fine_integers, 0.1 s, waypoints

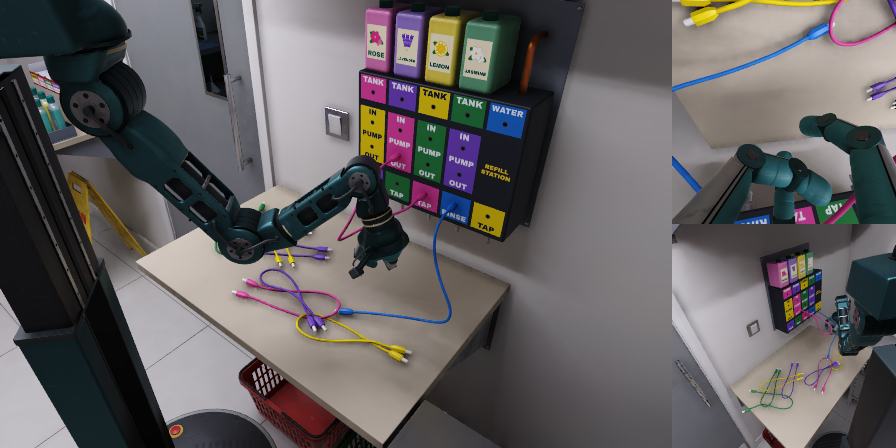R 557 -51 1073, 18 40 -90, -25 90 35, 37, tips 0 29 106, 22 13 152, -22 13 152. Base. Camera 338 -815 1713, 12 82 -56, 99 -16 -2
55699,-5067,107349,-3142,28345,5680,3748,0,2941,10645,2242,1294,15234,-2237,1292,15197,0,0,0

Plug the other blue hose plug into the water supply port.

55419,-4582,106217,-4449,28668,5716,3721,0,2932,10470,2234,1284,15206,-2310,1305,15127,-3,0,-3
